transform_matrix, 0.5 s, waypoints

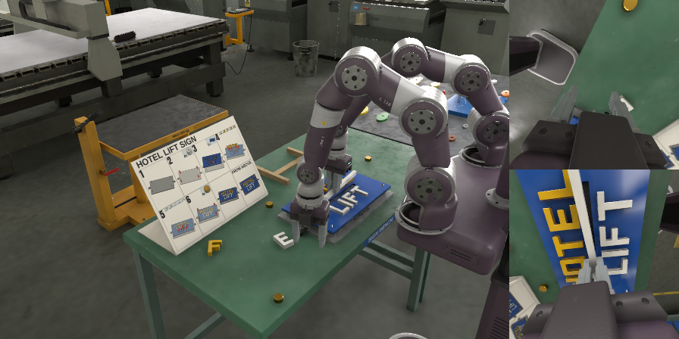R 420 29 87, 0 -1 -100, -100 -8 0, 11. L 319 290 89, 0 -2 -100, 94 35 0, 61. Base. Camera -268 1089 871, 61 -62 -49, -73 -68 -4
right matrix: 0.078 -0.997 0.002 0.420 -0.997 -0.078 -0.013 0.029 0.013 -0.001 -1.000 0.087; gripper: 0.011
left matrix: -0.349 0.937 0.004 0.319 0.937 0.349 -0.019 0.290 -0.019 -0.003 -1.000 0.089; gripper: 0.061
base: 0.000 0.000 0.000

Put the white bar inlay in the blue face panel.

right matrix: 0.004 -1.000 0.000 0.422 -1.000 -0.004 -0.001 0.046 0.001 0.000 -1.000 0.073; gripper: 0.000
left matrix: -0.478 0.878 -0.002 0.297 0.878 0.478 -0.003 0.429 -0.002 -0.003 -1.000 0.082
